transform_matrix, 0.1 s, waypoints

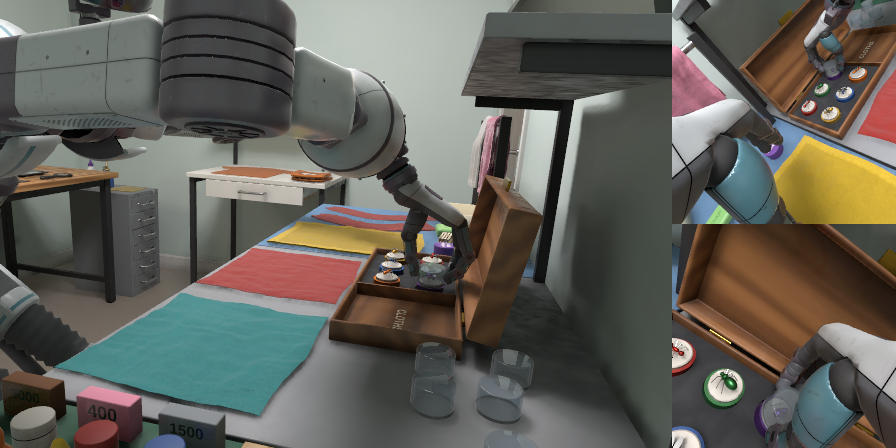R 804 -4 837, 0 0 -100, 99 -17 0, 42, tips 21 26 153, 30 87 155, 5 88 155. L 678 376 966, 0 0 -100, -77 64 0, 119, tips 22 14 152, 30 -130 154, 6 -130 154. Camera 648 -844 1096, -3 98 -22, 100 5 6
right matrix: 0.166 0.986 0.003 0.804 0.986 -0.166 -0.001 -0.004 -0.001 0.003 -1.000 0.837; gripper: 0.042; thumb: 0.021 0.026 0.153; index: 0.030 0.087 0.155; middle: 0.005 0.088 0.155
left matrix: -0.641 -0.767 0.003 0.678 -0.767 0.641 0.002 0.376 -0.004 0.000 -1.000 0.966; gripper: 0.119; thumb: 0.022 0.014 0.152; index: 0.030 -0.130 0.154; middle: 0.006 -0.130 0.154

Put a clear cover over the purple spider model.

right matrix: 0.162 0.987 0.005 0.804 0.987 -0.162 -0.003 -0.004 -0.002 0.005 -1.000 0.836; gripper: 0.028; thumb: 0.022 0.034 0.152; index: 0.030 0.082 0.154; middle: 0.005 0.085 0.154
left matrix: -0.638 -0.770 0.006 0.679 -0.770 0.638 0.000 0.376 -0.004 -0.005 -1.000 0.967
